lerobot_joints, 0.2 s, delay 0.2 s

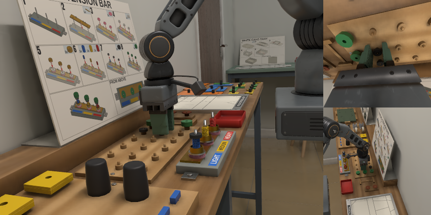R joints -35 37 104 1 39 36, 431 265 19, -1 0 -100, 2 100 0, 26. Torso joints 483. Camera 182 906 202, 36 -91 -19, -93 -35 -8
{"j1.pos": -35.3, "j2.pos": 37.3, "j3.pos": 103.8, "j4.pos": 0.6, "j5.pos": 39.5, "j6.pos": 35.9, "grip.pos": 28, "t1.pos": 483.2}

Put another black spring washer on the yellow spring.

{"j1.pos": -35.3, "j2.pos": 37.3, "j3.pos": 103.8, "j4.pos": 0.5, "j5.pos": 39.5, "j6.pos": 35.9, "grip.pos": 12, "t1.pos": 483.2}
